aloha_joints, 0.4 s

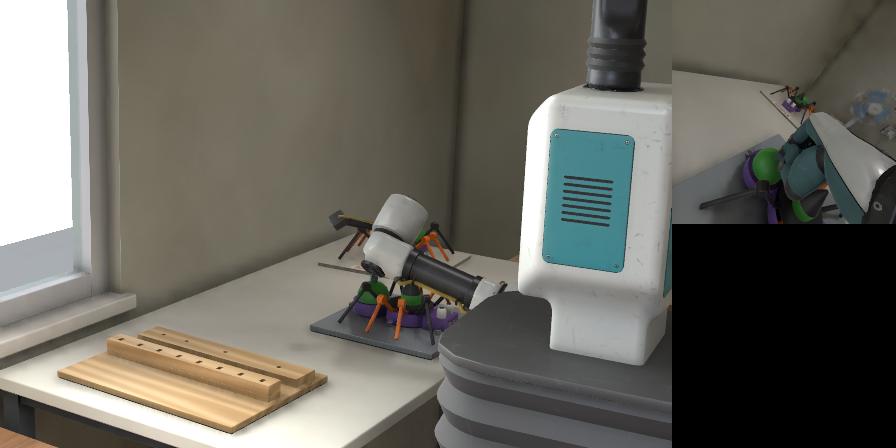R joints 12 20 94 -29 -76 67, 492 -471 81, 23 -26 -94, 40 -85 33, 0, tips 21 44 81, 17 47 124, 6 44 74, -10 41 67, -23 39 60. Torso joints 400. Base. Camera -298 1294 663, 43 -87 -24, -89 -45 3
[0.208, 0.341, 1.644, -0.511, -1.321, 1.167, 0.00, 0.021, 0.044, 0.081, 0.017, 0.047, 0.124, 0.006, 0.044, 0.074, -0.010, 0.041, 0.067, -0.023, 0.039, 0.060, 0.400, 0.000, 0.000, 0.000]

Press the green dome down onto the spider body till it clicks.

[0.204, 0.422, 1.732, -0.326, -1.381, 1.187, 0.00, 0.021, 0.044, 0.081, 0.017, 0.049, 0.125, 0.006, 0.044, 0.074, -0.010, 0.040, 0.067, -0.022, 0.039, 0.060, 0.400, 0.000, 0.000, 0.000]
